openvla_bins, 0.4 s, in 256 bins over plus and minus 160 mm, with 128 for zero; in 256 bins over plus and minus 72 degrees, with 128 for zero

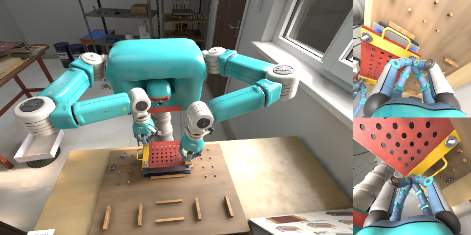R -134 99 711, -2 74 67, -100 3 -6, 3, tips 0 -8 122, 9 0 123, 0 8 123, -9 0 123. L 46 156 649, -12 76 64, 98 20 -5, 1, tips 0 8 122, 9 0 122, 0 -7 122, -5 0 120. Base. Camera 671, 1 -74 -67

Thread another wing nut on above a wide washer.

127 130 130 128 137 135 0 128 128 128 128 128 128 128 128 128 128 128 128 127 129 128 130 142 130 0 128 128 128 128 128 128 128 128 128 128 128 128 128 128 128
